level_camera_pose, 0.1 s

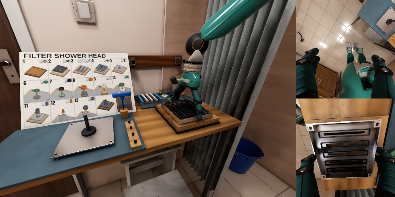R 157 200 404, -3 100 1, -32 -2 95, 126, tips 0 -82 141, 12 80 143, -12 80 143. L -298 -138 -91, 0 100 0, 62 0 78, 126, tips 0 75 145, 12 -74 147, -12 -74 147. Base. Head -52 22. Camera 251, 0 37 93, 100 0 0
R539550351497600501468498595126t500500500i500500500m500500500 L426466227500600500562500578126t500500500i500500500m500500500 B500500500 E500500

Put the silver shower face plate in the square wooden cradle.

R539551351496600500468499595126t500515506i500488505m500488505
